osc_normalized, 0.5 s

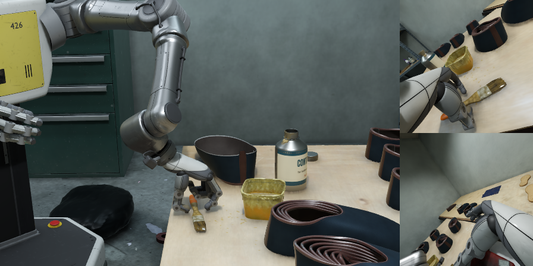R 626 -198 297, 37 86 -35, 92 -39 3, 104, tips 9 -10 133, 25 112 135, 7 113 135, -11 113 131. L 704 152 9, 2 4 -100, -53 -85 -4, 19, tips 16 -26 122, 17 -75 123, 6 -47 80, -11 -43 71. Camera 1698 -729 644, -70 63 -32, 68 74 -3

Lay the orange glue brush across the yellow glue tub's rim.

[0.000, 0.000, 0.000, 0.000, 0.000, 0.000, -1.00, 0.000, 0.000, 0.000, 0.000, 0.000, 0.000, 0.000, 0.000, 0.000, 0.000, 0.000, 0.000, -0.001, -0.005, -0.033, 0.000, 0.000, 0.000, 0.63, 0.000, 0.000, 0.000, 0.000, 0.000, 0.000, 0.000, 0.000, 0.000, 0.000, 0.000, 0.000]
